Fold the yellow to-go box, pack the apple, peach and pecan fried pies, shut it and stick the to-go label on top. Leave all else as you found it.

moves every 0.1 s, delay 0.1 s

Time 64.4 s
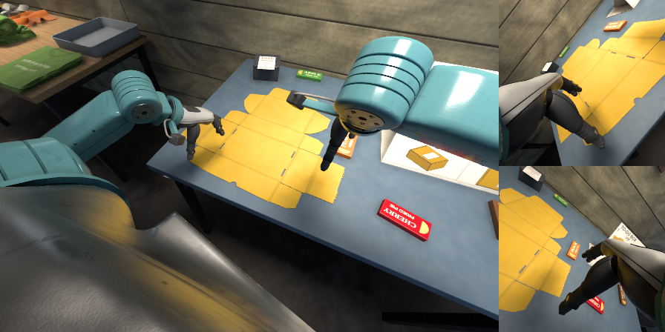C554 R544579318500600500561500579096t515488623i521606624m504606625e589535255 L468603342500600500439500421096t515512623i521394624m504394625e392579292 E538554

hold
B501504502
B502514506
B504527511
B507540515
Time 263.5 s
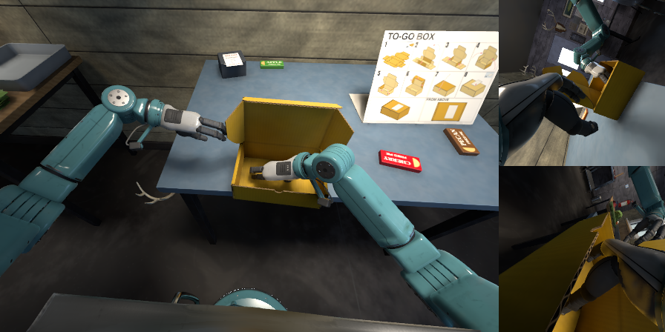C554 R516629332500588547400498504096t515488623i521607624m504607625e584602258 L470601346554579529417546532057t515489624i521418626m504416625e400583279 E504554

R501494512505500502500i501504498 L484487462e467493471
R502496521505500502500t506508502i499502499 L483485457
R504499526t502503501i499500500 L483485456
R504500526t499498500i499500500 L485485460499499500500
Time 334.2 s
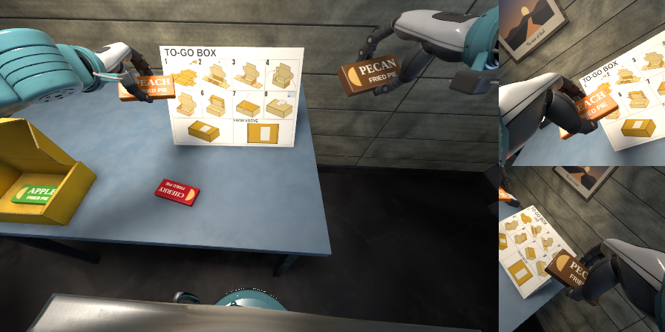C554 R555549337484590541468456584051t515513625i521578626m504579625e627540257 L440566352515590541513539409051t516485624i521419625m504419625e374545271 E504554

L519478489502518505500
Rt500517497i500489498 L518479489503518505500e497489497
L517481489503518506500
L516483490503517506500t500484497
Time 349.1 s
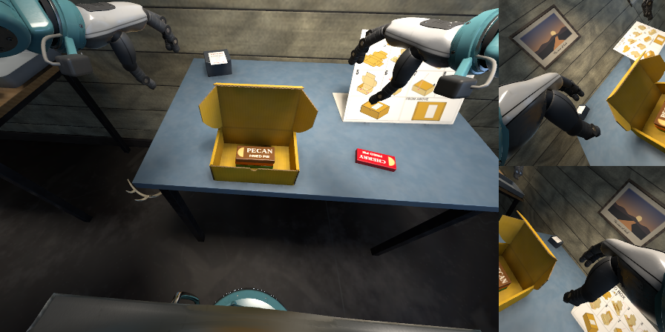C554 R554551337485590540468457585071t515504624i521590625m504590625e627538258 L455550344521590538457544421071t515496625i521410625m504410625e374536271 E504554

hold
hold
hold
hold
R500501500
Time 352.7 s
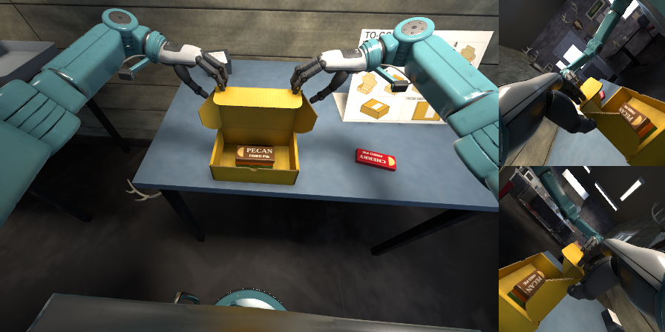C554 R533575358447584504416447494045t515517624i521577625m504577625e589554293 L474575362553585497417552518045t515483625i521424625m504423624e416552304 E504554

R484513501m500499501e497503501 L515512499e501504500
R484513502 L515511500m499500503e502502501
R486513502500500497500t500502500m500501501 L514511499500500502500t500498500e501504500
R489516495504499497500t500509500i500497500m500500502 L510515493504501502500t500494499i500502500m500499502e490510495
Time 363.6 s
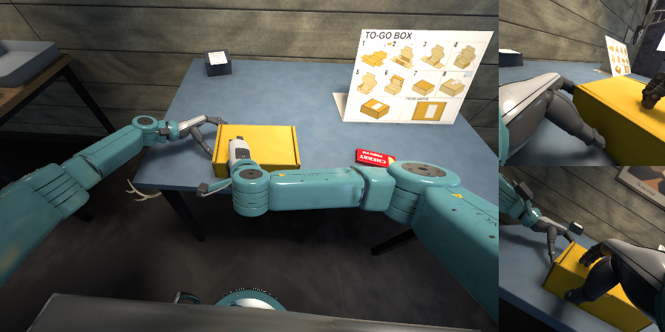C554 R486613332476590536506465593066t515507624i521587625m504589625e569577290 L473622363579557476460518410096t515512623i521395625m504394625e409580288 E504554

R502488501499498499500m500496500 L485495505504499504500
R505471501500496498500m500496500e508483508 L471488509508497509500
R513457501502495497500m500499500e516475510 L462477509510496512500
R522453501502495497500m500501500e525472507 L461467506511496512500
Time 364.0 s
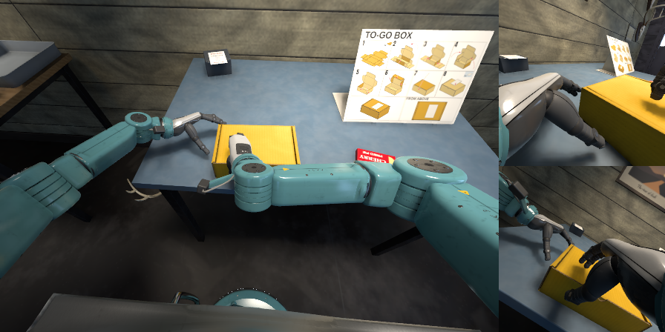C554 R487607332477591535503465594064t515507624i521587625m504585626e571573291 L467620365576563481461520410096t515512623i521394624m504394625e404578287 E504554

R532458502502495497500e534473502 L467457500511496512500
R539463503502495496500e540474496 L476451493511497512500
R543467503502495496500e544475491 L485447487510497512500
R544468503502495497500m500501500e545476485 L491445483510497512500
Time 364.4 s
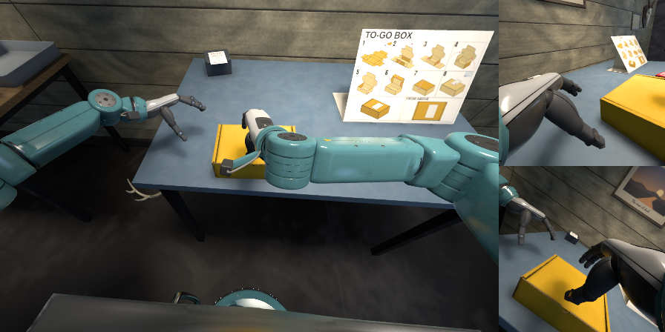C554 R499589333479591536494462592065t515507624i521587625m504586626e585562292 L452604366563577497462528412096t515512623i521394624m504394625e387565281 E504554

R545469503502496497500e545475481 L498447479511496511500
R545468503502496497500 L504447477511497511500
R544469503502495496500 L508448475510497511500
R544469503502495496500 L509448476510496512500
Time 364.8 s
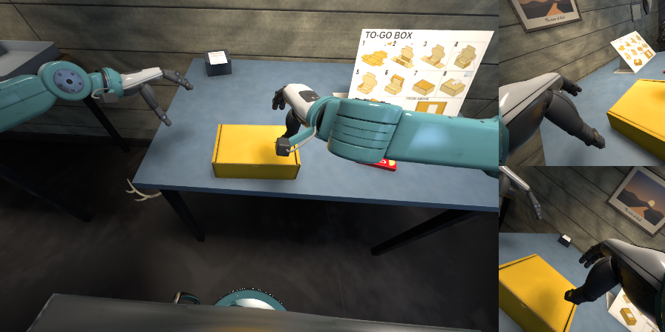C554 R518575335480590538486459590065t515507624i521587625m504587626e604551284 L450581359549586513461535415096t515512623i521394624m504394625e376548273 E504554

R544469503502495497500 L510449476510496512500
R544469503502495497500 L509450476510497512500
R544469503502495497500e527479463 L508457478510497512500
R543470503502495497500e522480464 L507464482510497511500
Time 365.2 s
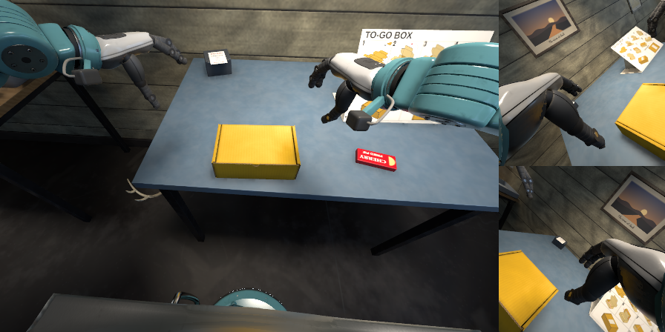C554 R537562336482590539477457587065t515507624i521587625m504587626e619543270 L454559349532590529459541418096t515512623i521394624m504394625e373540270 E504554

R538473503502495497500 L505478489507498507500
R532478502502496497500
R519488502501497498500
R507496501500499499500
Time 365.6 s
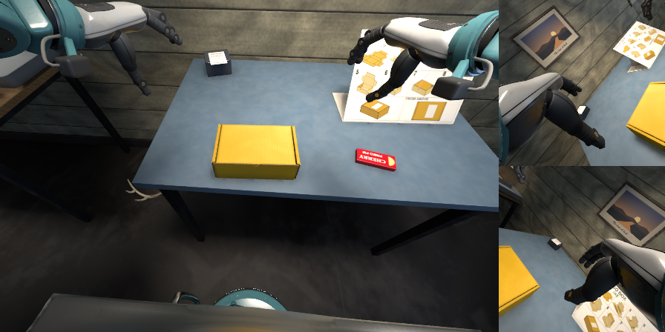C554 R554551337483590541469456584065t515507624i521587625m504587626e628537257 L455549344521590539457544421096t515512623i521394624m504394625e373537271 E504554

hold
hold
R499500500
hold
hold
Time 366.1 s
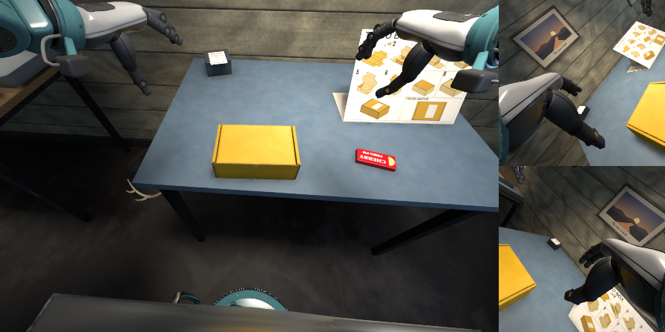C554 R555550338484590541468456584065t515507624i521587625m504587626e628536255 L455550344521590539457544421096t515512623i521394624m504394625e374537271 E504554

hold
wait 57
B504499498
B513499492
B526499485
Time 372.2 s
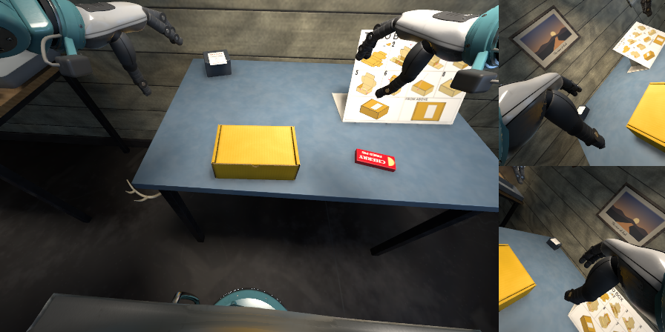C554 R555549338484590541468456584065t515507624i521587625m504587626e628536256 L455549344521590539457544421096t515512623i521394624m504394625e373537271 E504554

B538499478
L500501503 B548499472
B556498468
B561498465
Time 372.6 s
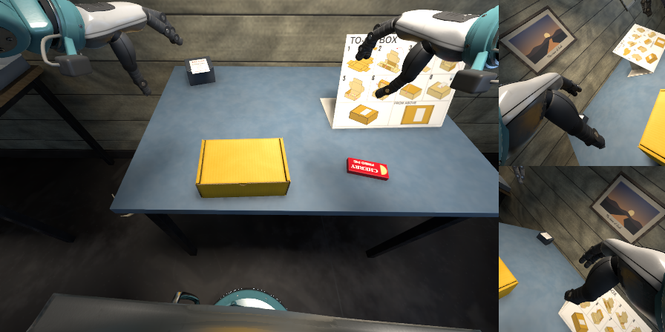C554 R555550338484590541468456584065t515507624i521587625m504587626e628536254 L455549344521590539457544421096t515512623i521394624m504394625e373537267 E504554

B563497464
B561497464
B558497466
B552498469
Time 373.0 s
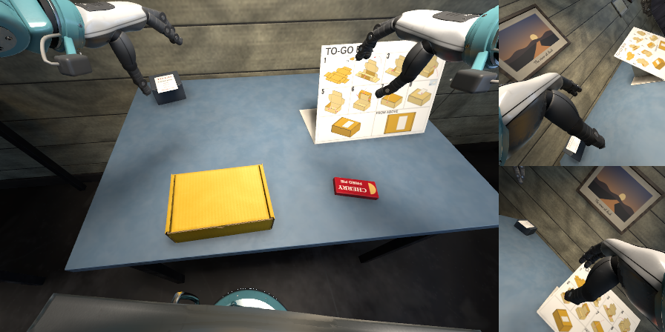C554 R555550337484590541468456584065t515507624i521587625m504587626e627536254 L455550344521590538457544421096t515512623i521394624m504394625e373537266 E504554

B543499475
B532499481
B520499488
B508500495
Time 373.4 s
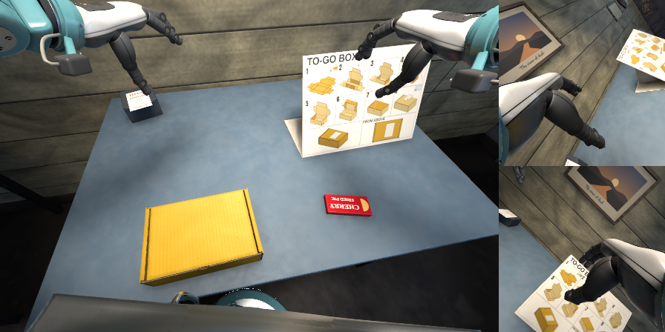C554 R555550337484590541468456584065t515507624i521587625m504587626e628536254 L455550344521590538457544421096t515512623i521394624m504394625e373537269 E504554

R500499498
hold
hold
hold
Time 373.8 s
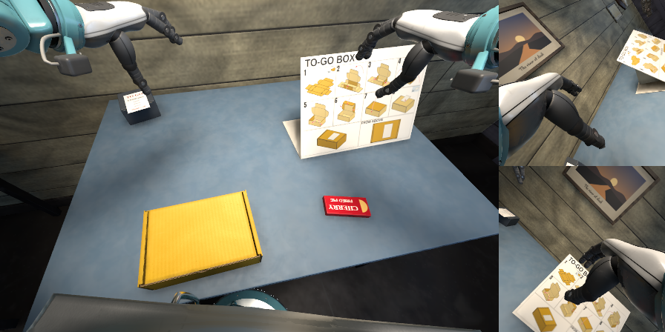C554 R555549338484590541468456584065t515507624i521587625m504587626e628536256 L455549344521590539457544421096t515512623i521394624m504394625e374537271 E504554

hold
hold
hold
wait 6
L493510505504494500500t500496501i500504501m500501500
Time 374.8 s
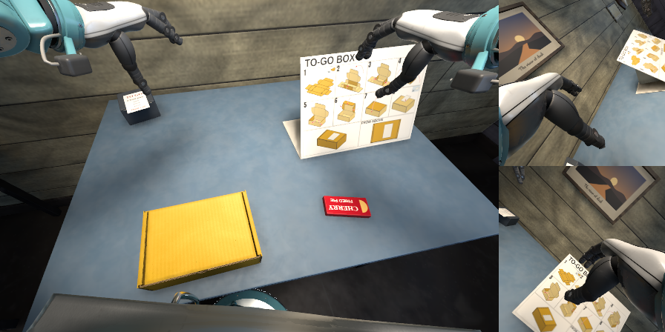C554 R555550338484590541468456584065t515507624i521587625m504587626e628536255 L455549344521590538457544421096t515512623i521394624m504394625e374537271 E504554

L485520511508487500500t500488502i500510501m500507500
L479528514510485500500t500483502i500515501m500512500
L476531516510484500500t500485501i500512500m500512500
L476533517510484500500t500489500i500511500m500512500
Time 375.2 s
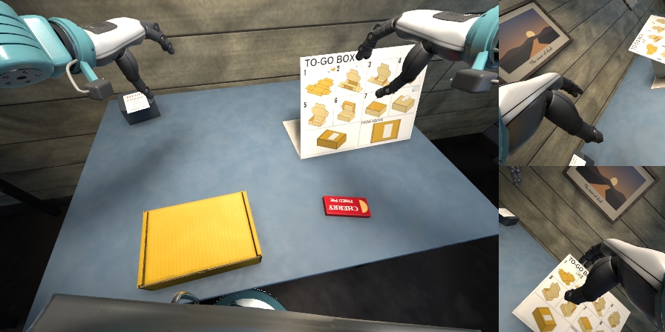C554 R555550338484590541468456584065t515507624i521587625m504587626e628536255 L449556348515586549468551420084t515502625i521405626m504400625e372541269 E504554

L476533518510485500500t500490500i500512500m500512500
L475533519510485500500t500488500i500512500m500512500
L475532519510484500500t500489500i500512500m500512500
L476532518510484500500t500490500i500512500m500512500
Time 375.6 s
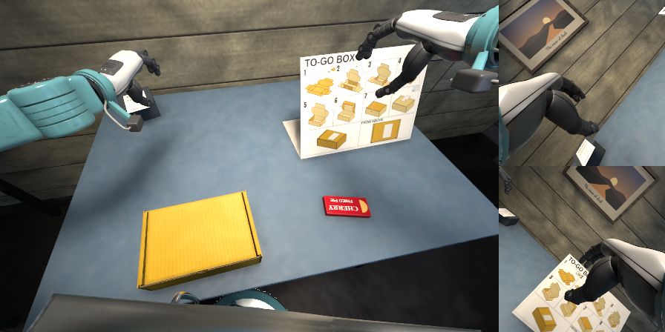C554 R555550338484590541468456584065t515507624i521587625m504587626e628536255 L438570356502578563486562423055t515488625i521420625m504415625e372549267 E504554

L476533518511484500500t500491500i500505500m500512500e509521507
L476533519511485501500t500497500i500505500m500505500
L476532519510485501500t500496500i500503500m500505500
L476533519510484500500t500498499m500501499
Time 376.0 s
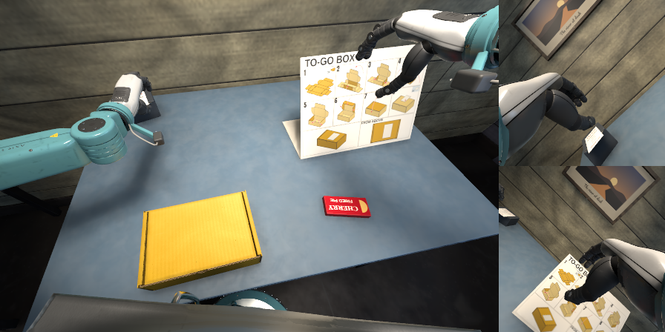C554 R555550338484590541468456584065t515507624i521587625m504587626e628536255 L427584365487567573503573432033t515477625i521429626m504429625e376558270 E504554

L476533519510484500500t501492498i500506499m500503499
L476533519510484500500t500498500i500501500m500501500
L477532518509485500500t500494499i500504499m500502500e525524514
L478530517508488500500t499502501i500498501m500501501e523519513
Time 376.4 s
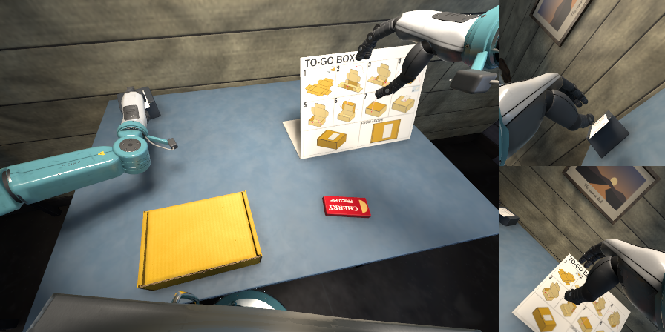C554 R555550338484590541468456584065t515507624i521587625m504587626e628536255 L416598373469557577517582446024t516472624i521435625m504431625e384570274 E504554

L480527516506491500500i500498500
L483523513503495500500
L486517510
L492509506t500501500
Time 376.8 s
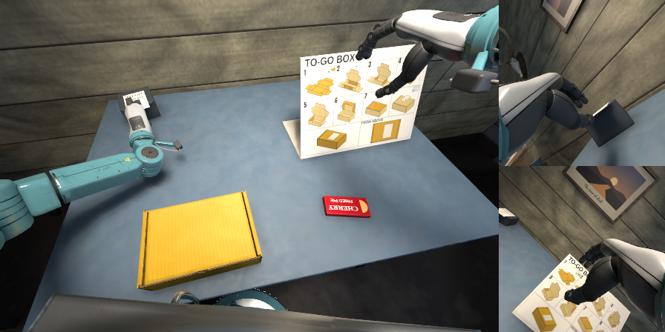C554 R555550338484590541468456584065t515507624i521587625m504587626e628536255 L407609379459550577524587456026t515473625i521433625m504432626e393577279 E504554

hold
L500500500
hold
hold
hold
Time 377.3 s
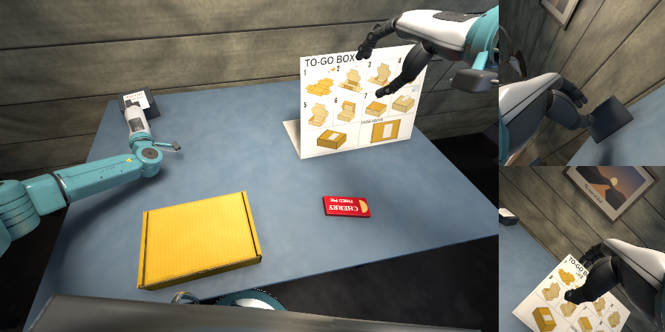C554 R555550338484590541468456584065t515507624i521587625m504587626e628536255 L405612381459550576524587456027t515474625i521433625m504432626e394578279 E504554

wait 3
L495501507t500495500i500504500m500505500
L492502515
L490503520t500498500i500502500m500502500
L491503520t501495499i500502500m500502499
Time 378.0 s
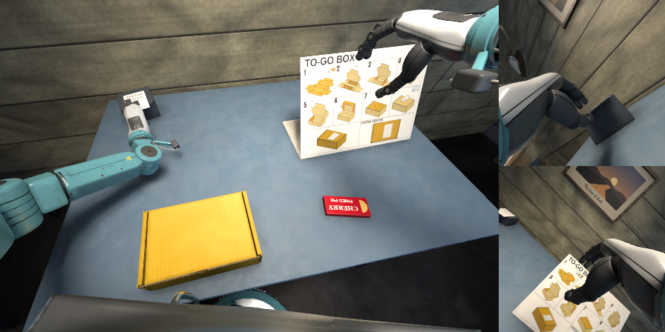C554 R555550338484590541468456584065t515507624i521587625m504587626e628536255 L403612384459550576524587456021t515471625i521435625m504436626e395578280 E504554

L492503517t500499500m500501500
L494502514t500496499m500502499
L496501508500499500500t501493498i500504499m500503499
Lt500501500i501500500m499500500
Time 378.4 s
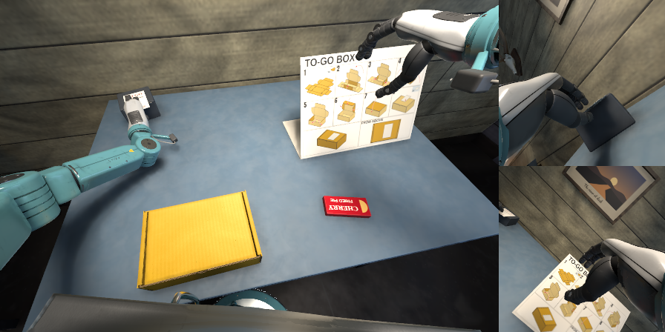C554 R555550338484590541468456584065t515507624i521587625m504587626e628536255 L400613392459550576524587456016t515468624i521437625m504437625e400578284 E504554

Lm500499501
L500500500t499502502i500501501m500501501
Lt500497500i500504500m500505500
Lt500495500i500505500
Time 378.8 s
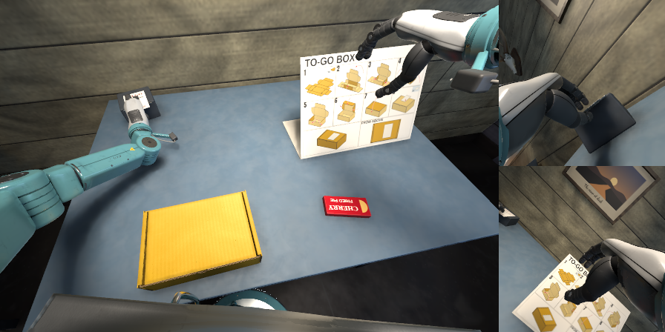C554 R555550338484590541468456584065t515507624i521587625m504587626e628536255 L399613392458550576524587457015t515468624i522438625m504438626e401578285 E504554

Lt500494500i500506500m500506500
Li500505500m500505500
Lt500496500i500505500m500505500
Lt500495500i500506500m500501500
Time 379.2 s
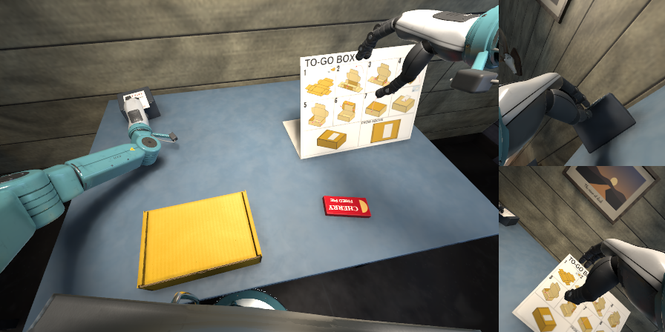C554 R555550338484590541468456584065t515507624i521587625m504587626e628536255 L399613392458550576524587457003t515463625i521444626m504444626e401578285 E504554

Lt500495498i499503499m500502499
Lt501490496i499505497m500503498
Lt502487494i499508495m501505497
hold
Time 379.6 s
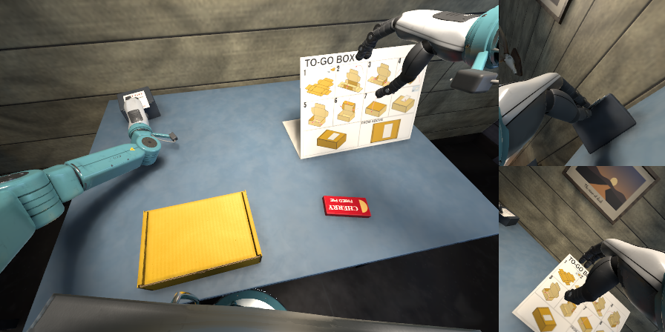C554 R555550338484590541468456584065t515507624i521587625m504587626e628536256 L399613392458549576524587457000t515461624i521446627m504445626e401578285 E504554

L500501500t501490497i499509496
L501499499m500505498
L502496497
L502493495
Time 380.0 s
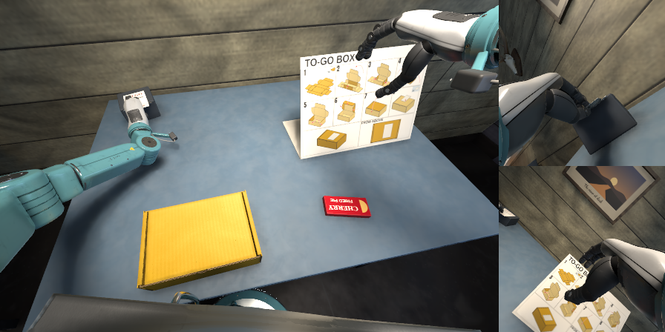C554 R555550338484590541468456584065t515507624i521587625m504587626e628536255 L399613392458549576524587457000t515458624i521446625m505445625e401578285 E504554

L504490493
L504486492
L503485493e488491497
L503482493
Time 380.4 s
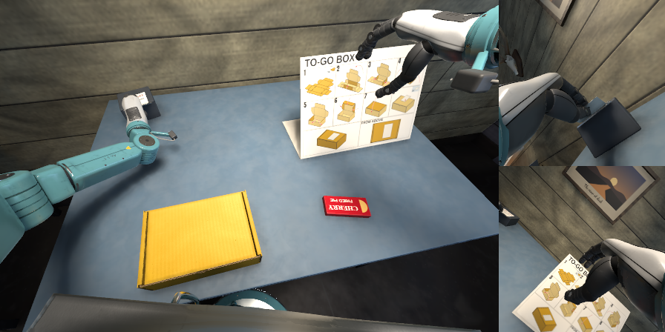C554 R555550338484590541468456584065t515507624i521587625m504587626e628536256 L401608390458550576524587457000t515458624i521448625m504447625e397577283 E504554

L504477492
L504473493
L504469494500501500500
L506465494501505500500
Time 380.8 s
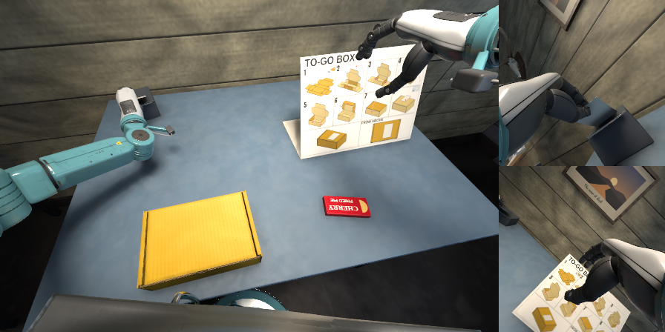C554 R555550338484590541468456584065t515507624i521587625m504587626e628536255 L402599386458550576524587456000t515458624i521448625m504447625e391572281 E504554

L510462492503510500500e479480490
L520462487504512501500
L529466482504513501500
L535471480504513500500
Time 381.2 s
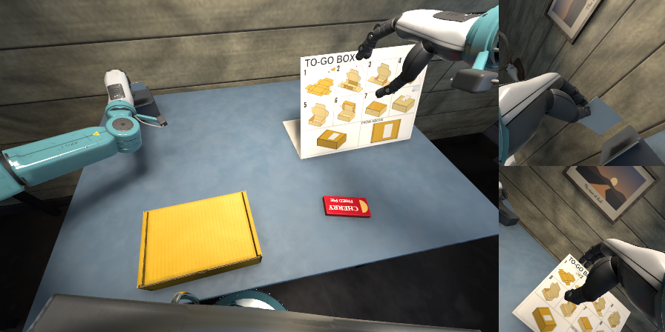C554 R555550338484590541468456584065t515507624i521587625m504587626e628536255 L408583383467547582519588457000t515458624i521448625m504447625e384565277 E504554

L538475478504513500500
L539477478504512501500
L538476478504512501500e496493498
L539476478503513500500e497492499
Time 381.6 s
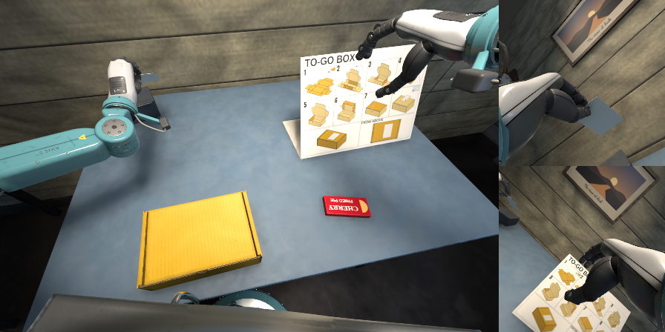C554 R555550338484590541468456584065t515507624i521587625m504587626e628536255 L424572374483542589510591459000t515458624i521448625m504447625e380562274 E504554

L539476478503513500500e498494500
L539477478504512501500e500497502
L538477478504512501500e501498503
L537477479504513500500e502497504
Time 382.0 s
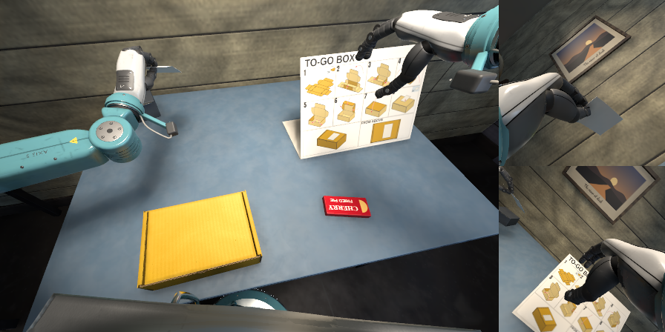C554 R555550338484590541468456584065t515507624i521587625m504587626e628536255 L442562365499538593502593462000t515458624i521448625m504447625e379560274 E504554

L535479480504513500500e502497504
L530482483504513500500e501497503
L523485487503512500500
L513492493502508501500
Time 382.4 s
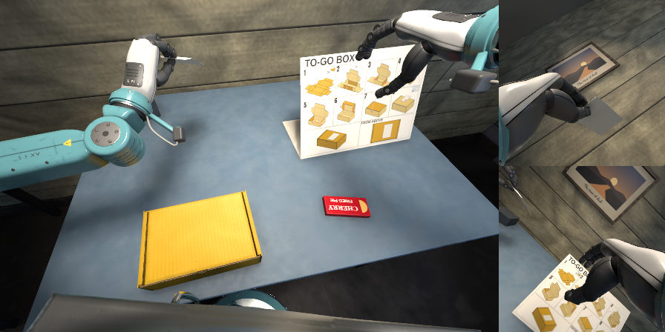C554 R555550338484590541468456584065t515507624i521587625m504587626e628536255 L457552356516532593495595468000t515458624i521448625m504447625e380559276 E504554

hold
hold
hold
hold
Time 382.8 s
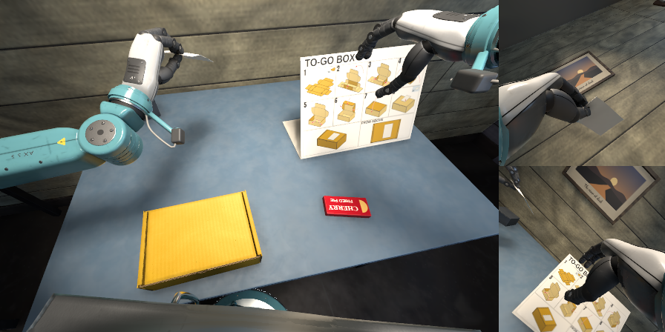C554 R555550338484590541468456584065t515507624i521587625m504587626e628536255 L461550354523531592492595470000t515458624i521448625m504447625e380558276 E504554

B499500501
B492500505
Lt500491496i500506497 B481500513
B468499523
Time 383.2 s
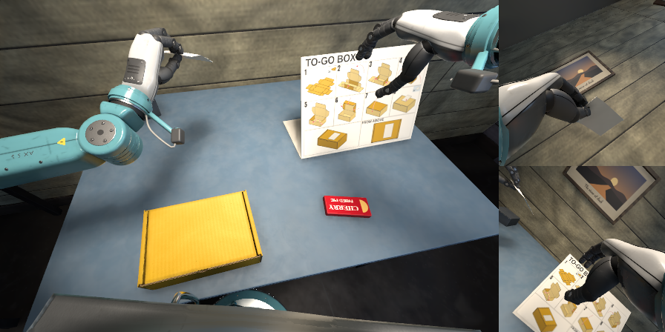C554 R555550337484590541468456584065t515507624i521587625m504587626e628536255 L461550354523531592492595470000t515458624i521448625m504447625e379558275 E504554

B456498532
B447498538
B441498542
B438497544
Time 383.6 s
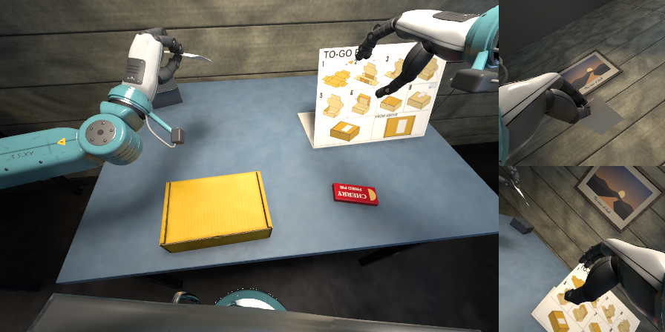C554 R555550338484590541468456584065t515507624i521587625m504587626e628536255 L461550354523531592492595470000t515458623i521448624m504447625e380558275 E504554

L500500499 B439497543
B443498540
B450498536
B459498530
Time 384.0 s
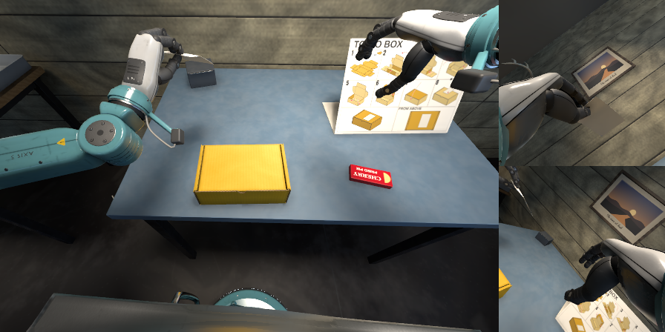C554 R555549338484590541468456584065t515507624i521587625m504587626e628536256 L461550354523531592492595470000t515458623i521448624m504447625e379558276 E504554

B471499522
B484500512
hold
hold
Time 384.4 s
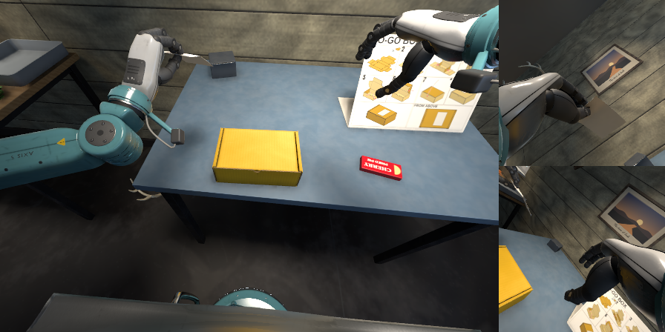C554 R555549338484590541468456584065t515507624i521587625m504587626e628536256 L461550354523530592492595471000t515458623i521448624m504447625e380558276 E504554

hold
hold
hold
hold
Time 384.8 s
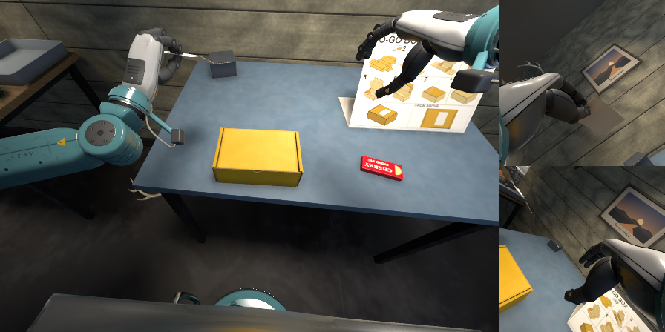C554 R555550338484590541468456584065t515507624i521587625m504587626e628536255 L461550354523531592492595470000t515458623i521448624m504447625e380558275 E504554

hold
R496506503498494497500t500505500i500495500m500495500 L512511496500499500500
R492512506495487494500t501504500i500497500m500498499 L524522491500497500500
R489518509494484492500t500502500i500498500 L533530489500496500500
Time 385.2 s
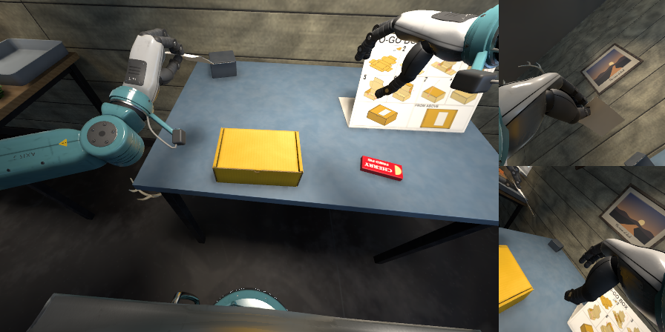C554 R555550338484591539464457583064t515507624i521586625m504586626e628536256 L462552354522531593492595470000t515458623i521448624m504447625e381560277 E504554

R487520510494484492500t500502500i500498500m500499500 L536533488500496500500t499492497m500504498e534531517
R485522510494485492500t500508500i500494500m500496500 L537535487500496500500e537531515
R485522510495485492500t500502500i500498500m500499500 L538535487500497500500e539532511
R485524510495485492500t500499500i500501500m500499500 L538535487499497500500e541532507
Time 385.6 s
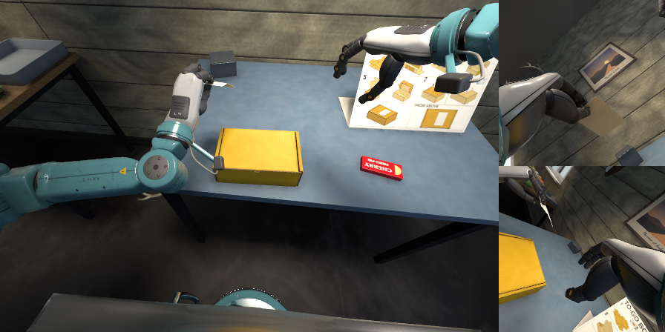C554 R549559341487595528442470575055t515512624i521582625m504583625e624537264 L477565349517530594494595470000t515458623i521448624m504447625e395573284 E504554

R485523510494485492500 L538534486499496500500e542530504
R485523510494485492500t500498500 L538534486500496500500e543528500
R485523510494484492500 L537534487500497500500e543526497
R485524510495484492500 L535533488500497500500e541522495
